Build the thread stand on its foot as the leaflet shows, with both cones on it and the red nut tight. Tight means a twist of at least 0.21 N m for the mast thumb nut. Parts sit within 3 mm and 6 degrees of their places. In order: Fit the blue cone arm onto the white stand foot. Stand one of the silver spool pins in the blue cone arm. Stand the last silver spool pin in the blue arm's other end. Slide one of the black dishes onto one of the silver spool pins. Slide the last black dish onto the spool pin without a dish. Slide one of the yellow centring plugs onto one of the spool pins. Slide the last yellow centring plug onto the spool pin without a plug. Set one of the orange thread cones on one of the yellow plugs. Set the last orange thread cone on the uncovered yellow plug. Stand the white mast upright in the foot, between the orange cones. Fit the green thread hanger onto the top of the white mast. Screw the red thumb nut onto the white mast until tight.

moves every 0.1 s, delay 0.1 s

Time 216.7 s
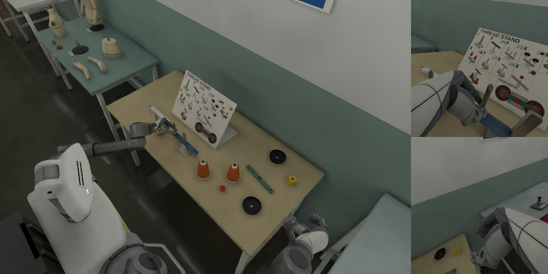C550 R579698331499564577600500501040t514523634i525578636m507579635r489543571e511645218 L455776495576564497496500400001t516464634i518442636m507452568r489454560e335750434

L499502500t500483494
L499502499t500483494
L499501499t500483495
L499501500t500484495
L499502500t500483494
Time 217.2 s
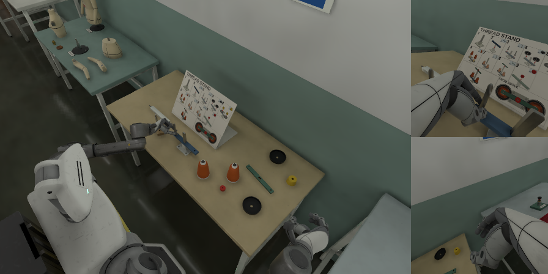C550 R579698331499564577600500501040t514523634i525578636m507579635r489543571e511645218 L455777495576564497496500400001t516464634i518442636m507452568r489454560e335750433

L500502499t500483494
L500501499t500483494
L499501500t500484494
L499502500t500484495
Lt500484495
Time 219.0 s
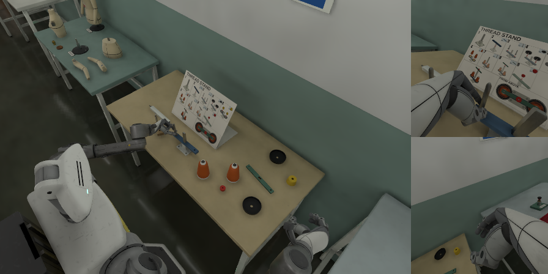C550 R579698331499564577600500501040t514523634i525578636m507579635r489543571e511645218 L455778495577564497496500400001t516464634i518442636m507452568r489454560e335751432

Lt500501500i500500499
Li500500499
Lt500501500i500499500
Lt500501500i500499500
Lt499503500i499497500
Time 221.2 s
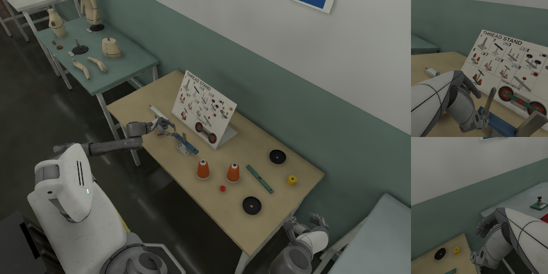C550 R579698332499564577600500501040t514523634i525578636m507579635r489543571e511645218 L449774495577564497496500400029t514480634i517418636m507453580r489456571e330747433

L466484480500497500500e469488484
L462486474500495500500e466491475
L458491477500491500500e469497469
L457496488500489500500
L460504508500487500500
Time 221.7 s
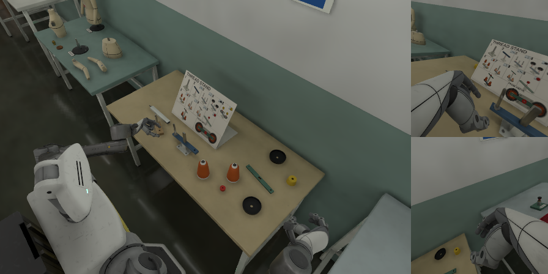C550 R579698331499564577600500501040t514523634i525578636m507579635r489543571e511645218 L431766486576565504505500400030t513481634i517417635m507453580r489456571e313742422

L466512526500485499500
L477517540500487500500e509513497
L487519547500490500500e517510511
L494518550500492500500
L497517547500494500500
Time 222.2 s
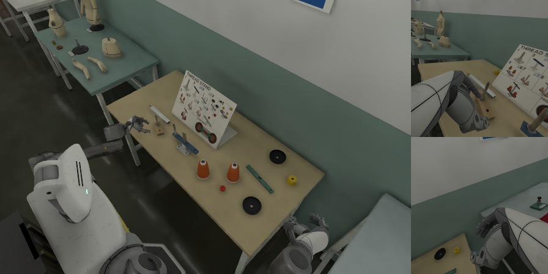C550 R579698331499564577600500501040t514523634i525578636m507579635r489543571e511646218 L416772501574564521527500404030t513481634i517417635m507453580r489456571e313747416

L499512535500496500500
L499508522501497500500
L499503510
hold
hold
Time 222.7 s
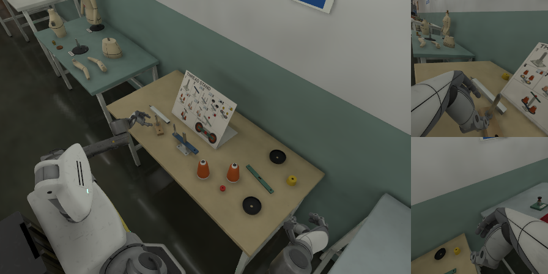C550 R579698332499564577600500501040t514523634i525578636m507579635r489543571e511646218 L415778518573564525533500406030t513481634i517417635m507453580r489456571e321750422

L500500499
hold
hold
L500500500t500499500
L502502500t501496500i500504500
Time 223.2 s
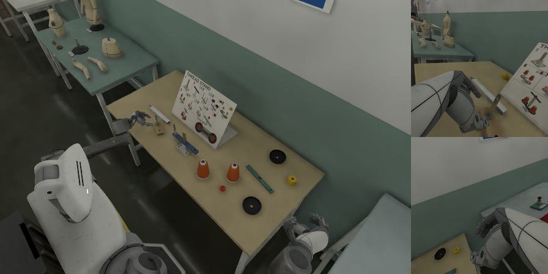C550 R579698332499564577600500501040t514523634i525578636m507579635r489543571e511646218 L415778518572564526533500406030t513481634i517417635m507453580r489456571e321750422

L505504501t501495500i500505500
L509507503i500505500
L512510504t501496500i500505500
L513511504499500500500i500505500e515506506
L512510503t501497500i500505500e514505506
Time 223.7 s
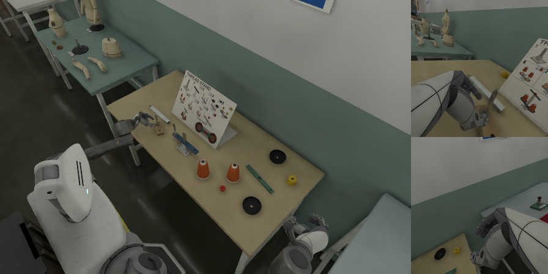C550 R579698331499564577600500501040t514523634i525578636m507579635r489543571e511646218 L419782519572564526533500406022t514476634i517423636m507453580r489456571e326753422

L510508503t501497500i500505500e512506503
L507506502t501497500i500505500e510505502
L503503500t501497500i500505500e505503501
Lt501496500i500506500e502501501
Li500506500
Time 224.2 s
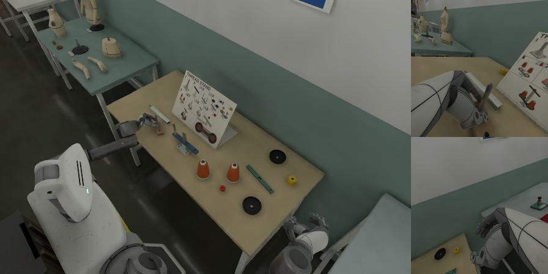C550 R579698332499564577600500501040t514523634i525578636m507579635r489543571e511645218 L424786520572564525533499406013t515471634i517431636m507453580r489456571e331756424

Lt500496500i500506500
Lt501497500i501506500
Lt501496501i501506500
Lt500496500i500501499
Lt501496500
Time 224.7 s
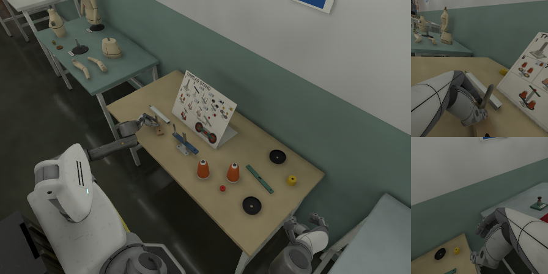C550 R579698332499564577600500501040t514523634i525578636m507579635r489543571e511645218 L424786520572564525533499406004t516466635i518440636m507453580r489456571e331756424

Li501506499
Lt501491497i502513496m500500498r500500498
Lt501486495i503520493m500500496r500500497
Lt501483494i503519492r500500497
Lt502482494i503517494m500500497r500500497
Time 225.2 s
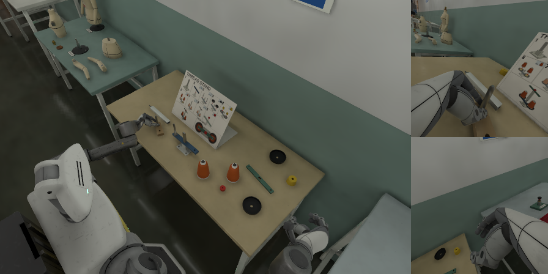C550 R579698332499564577600500501040t514523634i525578636m507579635r489543571e511645218 L424786520572564525533499406002t516465634i518442635m507453577r489456569e331756424

Lt501482494m500500497r500500497
Lt501482494i503517493m500500497r500500497
Lt501482495m500500497r500499497
L499498500t501482495m500500497r500499497
L499494500t501482494m500500497r500499497
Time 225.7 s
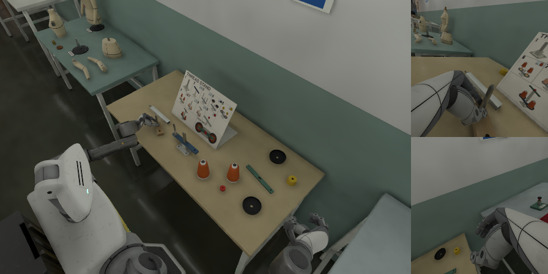C550 R579698332499564577600500501040t514523634i525578636m507579635r489543571e511645218 L424786520572564525533499406001t516465634i518442636m507453573r489456565e331756424

L499490499t501482494m500500497r500499497
L500483497t501482494m500500497
L500477494t501483494m500499498r500499498
L502476483t501483494m500499498r500499499
L504478470t501482494e489495495
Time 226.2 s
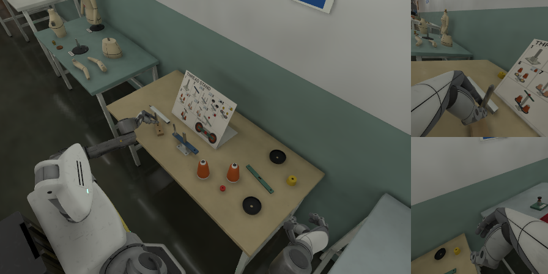C550 R579698332499564577600500501040t514523634i525578636m507579635r489543571e511645218 L424778519572564525534500406002t516465634i518442636m507452569r489454560e329753425

L506481457500501500500t501482494e488499489
L508483448500502500500t501482494e489504484
L511485445500502500500t501482494e493508483
L514486445500502500500t501482494e498510485
L521488448500503500500t501482494e507513489
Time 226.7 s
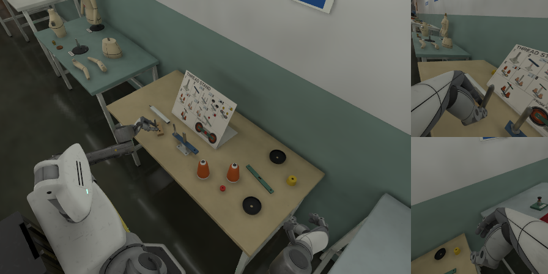C550 R579698331499564577600500501040t514523634i525578636m507579635r489543571e511645218 L428768494572565525532500405002t516465634i518442636m507452568r489453560e323754418

L528490452500503500500t501482494e518517494
L536492455500503500500t501482494e528520498
L540494457500504500500t501482494e535521501
L543495462t501482494e541520502
L546497468499503499500t501482494e546519503
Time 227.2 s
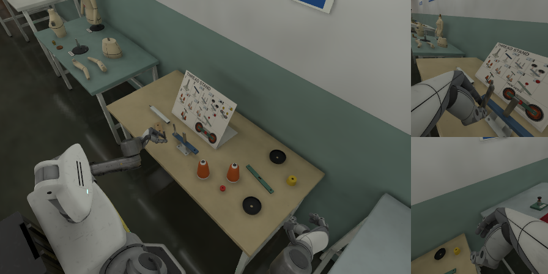C550 R579698331499564577600500501040t514523634i525578636m507579635r489543571e511646218 L446764469573565522527501404002t516465634i518442636m507452568r489453560e334764415

L550501480499503499500t501482494e550516506
L553505491500503500500t501482494e552512509
L554508499500503500500t501482494e551507509
L551509503t501482494e547503508
L538507503500502500500t501482494
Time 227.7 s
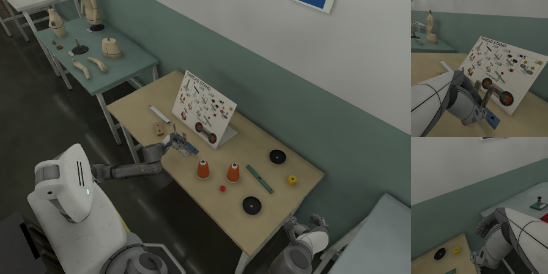C550 R579698331499564577600500501040t514523634i525578636m507579635r489543571e511645218 L471766462574565519524501403002t516465634i518442636m507452568r489453560e361771418

L524503502t501482494
L510501501t501482494
L502500501t501482494
Lt501482494
Lt501482494
Lt501482494
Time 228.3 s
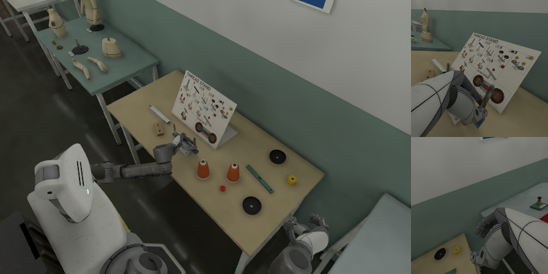C550 R579698331499564577600500501040t514523634i525578636m507579635r489543571e511645218 L484768463574565517522501402002t516465634i518442636m507452568r489453560e372772420

Lt501482494
Lt501482494
Lt501482494
L498499500500500499500t501482494
L498500501499500499500t501482494
L498501501498500498500t501482494
L497502502497500497500t501482494
L496503503496500496500t501482494
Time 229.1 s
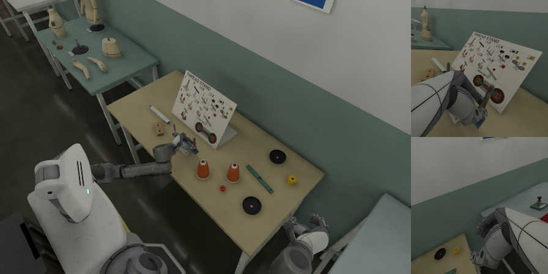C550 R579698331499564577600500501040t514523634i525578636m507579635r489543571e511645218 L484769463575564516522499402002t516465634i518442636m507452568r489453560e371772419

L496504503497500497500t501482494
L496504502498500498500t501482494
L498504501499500498500t501482494
L499505500t501482494
L499505499500500500500t501482494
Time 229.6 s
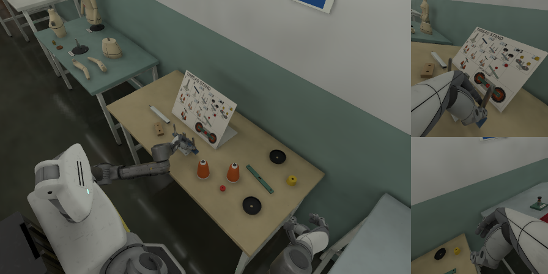C550 R579698331499564577600500501040t514523634i525578636m507579635r489543571e511645218 L483771464578561513522493403002t516465634i518442636m507452568r489453560e369772417

L499504499501500501500t501482494
L500504499502500502500t501482494i503516493e501499503
L500504499503500503500t501482494
L499503499503500503500t501482494
L499502499t501482494
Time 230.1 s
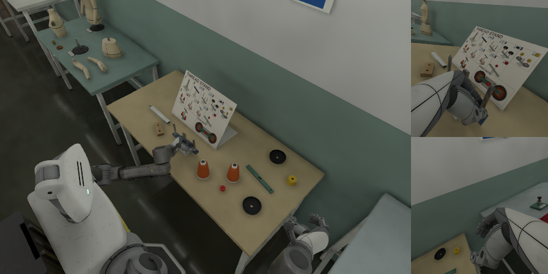C550 R579698331499564577600500501040t514523634i525578636m507579635r489543571e511645218 L483774464577563515522496402002t516465634i518442635m507452568r489453560e369773417

Lt501482494
L499501500t501482494
L499501500t501482494
L499501500t501482494
L499501500t501482494
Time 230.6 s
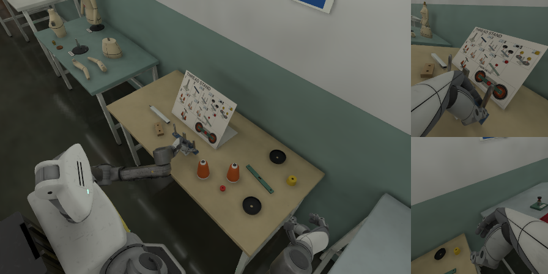C550 R579698331499564577600500501040t514523634i525578636m507579635r489543571e511645218 L483775463576563516522498402002t516464634i518442635m507452568r489453560e369773417

L499501500t501482494
L499501500t501482494
L498501500t501482494
L498501500t501482494
Lt501482494
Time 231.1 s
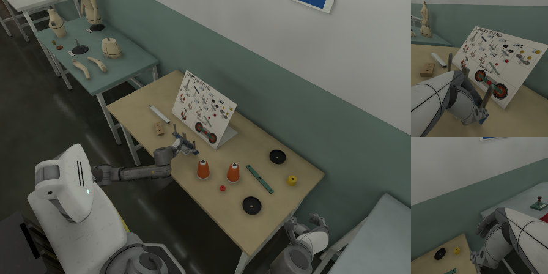C550 R579698331499564577600500501040t514523634i525578636m507579635r489543571e511645218 L483776463576563516522498402002t516464634i518442635m507452568r489453560e369773417

L499500500t501482494
Lt501482494
Lt501482494
Lt501482494
Lt501482494
Lt501482494i503516494
Lt501482494
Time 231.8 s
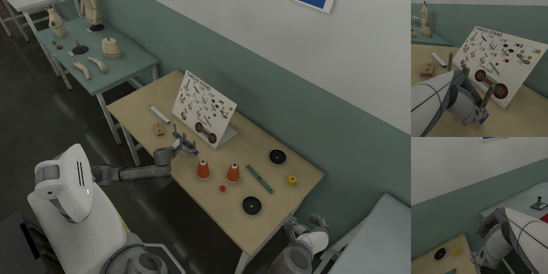C550 R579698331499564577600500501040t514523634i525578636m507579635r489543571e511645218 L483776463576563516522498402002t516464634i518442635m507452568r489453560e369773416

Lt500482494
Lt500487496i501513495
Lt500496499i500504499
Lt500501500i499500500
Li500499500
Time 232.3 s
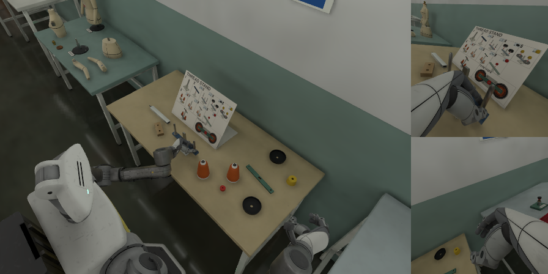C550 R579698331499564577600500501040t514523634i525578636m507579635r489543571e511645218 L483777463576563516522498402002t516464634i519441636m507452568r489453560e369773416

Lt500501500
Li500499500
Lt500503500i500497500
Lt499506500i499491499m500501503r500501503
Lt499507500i498490499m500501505r500501506
Lt499503500m500503506r500501506
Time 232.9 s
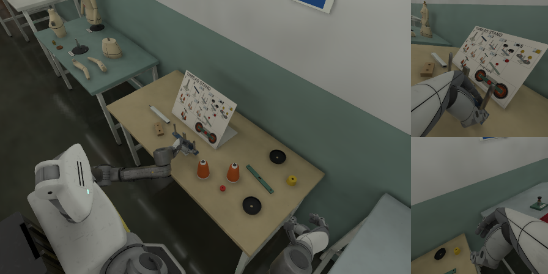C550 R579698331499564577600500501040t514523634i525578636m507579635r489543571e511645218 L483777463576563516522498402011t515470634i518435636m507452569r489454562e369773416

Lt500499500m500501507r500501506
Lm500500505r500501505
Lt500497500m500499504r500502504
hold
Lt500499500m500500502
Lm499500502r500500501
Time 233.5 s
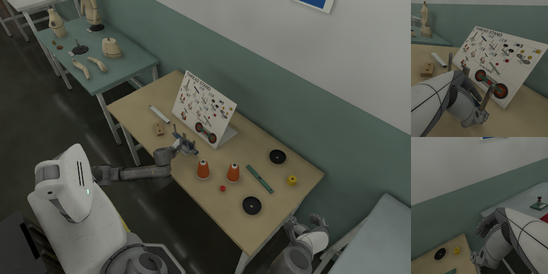C550 R579698331499564577600500501040t514523634i525578636m507579635r489543571e511645218 L483777463576563516522498402012t515469634i517429635m507454579r489457571e369773416

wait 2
L495497499t499504500i499497500m500499501
L491493498t499507500i500493500
L485487497t499510500i500490500
L481482495t498511500i500489500e487496504
L486476491500502500500t498511500i499489500
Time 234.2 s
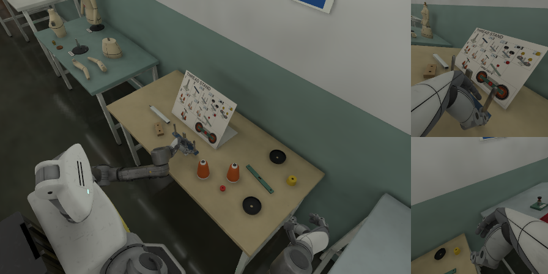C550 R579698331499564577600500501040t514523634i525578636m507579635r489543571e511645218 L480774462576563516522498402022t514476634i517422635m507453580r489457572e366773416

L496470488500505501500t498511500i499489500
L510462483501508501500t498511499i500489500e517492517
L522458478501511501500t498511499i500489500e528489523
L531464474501513502500t498511499i500489500e534489521
L536475470501515502500t498511500i500489500e535490516
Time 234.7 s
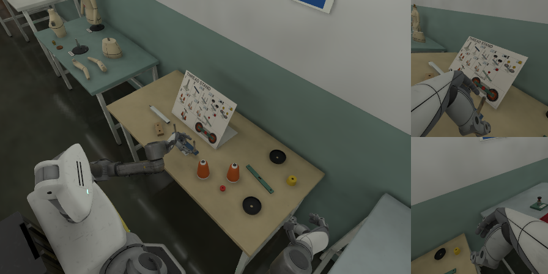C550 R579698331499564577600500501040t514523634i525578636m507579635r489543571e511645218 L481756454576564508511499401048t511493634i516405636m507453580r489457572e370769423

L540489466501518502500t498511500i500490500e532492511
L544501463501520502500t498510500i500491499e529494507
L546507461501520502500e530494505
L547509461501520502500e531493504
L547509461501520502500e532491504
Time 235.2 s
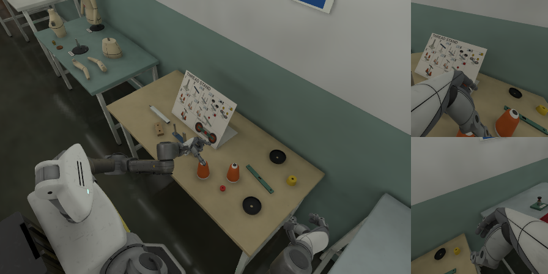C550 R579698331499564577600500501040t514523634i525578636m507579635r489543571e511645218 L504752434572568485479501402073t509509633i516389635m507453580r489457572e388765429

L547508461500520502500e534489503
L547508461500521502500e536487502
L547509461501520502500e537486501
L546512462501519501500e538485499
L543516464501519501500
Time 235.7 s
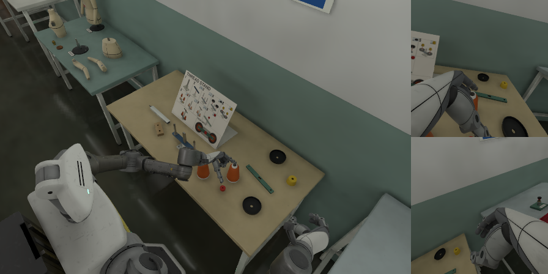C550 R579698331499564577600500501040t514523634i525578636m507579635r489543571e511645218 L530757412558572462444501417073t509510633i516390635m507453580r489457572e407759430

L538526469501517501500
L532536473500513501500
L527543477500511501500
L523545481500510501500
L517536487500507500500e515498488
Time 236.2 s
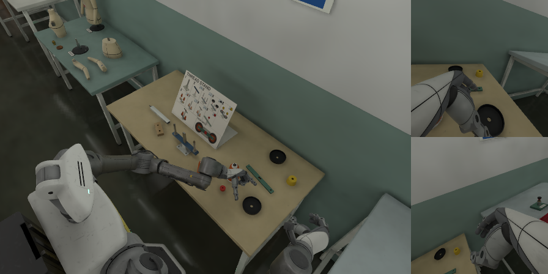C550 R579698331499564577600500501040t514523634i525578636m507579635r489543571e511645218 L550773395543574448423500437073t509510633i516390635m507453580r489457572e423754425

L510524492500504500500e511498492
L504511496e506499495
hold
hold
hold
